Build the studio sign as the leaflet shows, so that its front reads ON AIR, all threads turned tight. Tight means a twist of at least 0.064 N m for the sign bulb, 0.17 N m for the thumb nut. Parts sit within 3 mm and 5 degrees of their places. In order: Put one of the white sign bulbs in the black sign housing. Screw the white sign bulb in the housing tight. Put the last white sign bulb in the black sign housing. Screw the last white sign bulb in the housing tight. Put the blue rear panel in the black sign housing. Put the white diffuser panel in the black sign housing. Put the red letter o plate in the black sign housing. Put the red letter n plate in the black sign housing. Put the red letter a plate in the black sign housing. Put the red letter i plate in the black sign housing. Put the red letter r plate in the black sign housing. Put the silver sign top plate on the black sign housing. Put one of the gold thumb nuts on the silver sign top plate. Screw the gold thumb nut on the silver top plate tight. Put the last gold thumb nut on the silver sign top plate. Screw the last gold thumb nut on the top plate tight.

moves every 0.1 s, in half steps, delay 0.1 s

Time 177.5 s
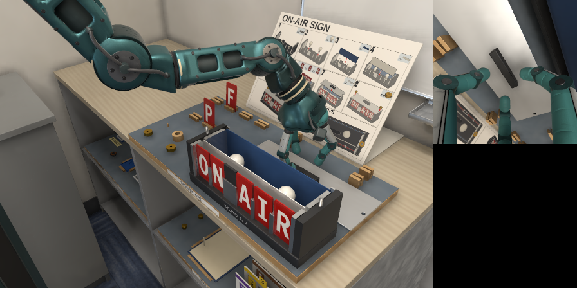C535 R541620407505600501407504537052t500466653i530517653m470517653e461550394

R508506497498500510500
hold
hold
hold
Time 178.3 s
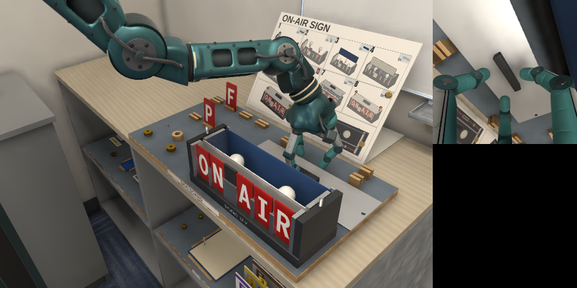C535 R542620407500600500407500537052t500466653i530517653m470517653e464547395

hold
hold
hold
R502516501t500506500i495497500m505497500
R500532500t500511500i490494500m510494500
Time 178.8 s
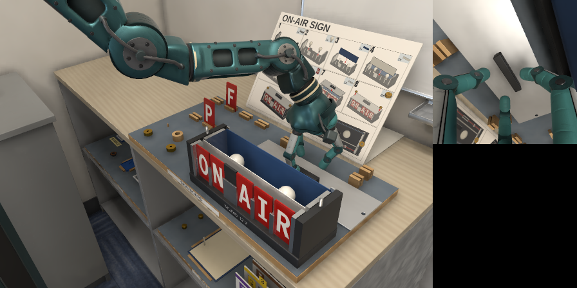C535 R543621407500600500407500537052t500466653i530517653m470517653e465547395

R500536500t500512500i489494500m511494500
R500530500t500512500i489493500m511494500
R500516500t500503499i496498498m504498498
Rt500510496i487493494m513493494
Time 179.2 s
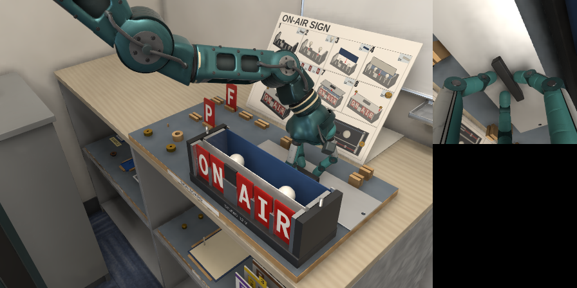C535 R543627407500600500407500537028t500478653i519511653m481511653e467545396

Rt500516491i478487486m521488486
Rt500522488i472484481m526485482
R502500501497500501500t500511494i479488487m516491490
R500500500t500506497i480488488m511493493
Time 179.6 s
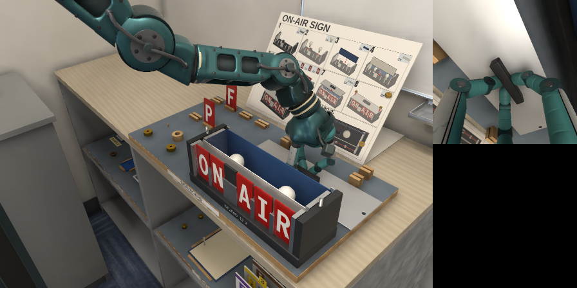C535 R543628407500600500407500537009t500491647i517510651m492505647e468544396

hold
hold
hold
hold
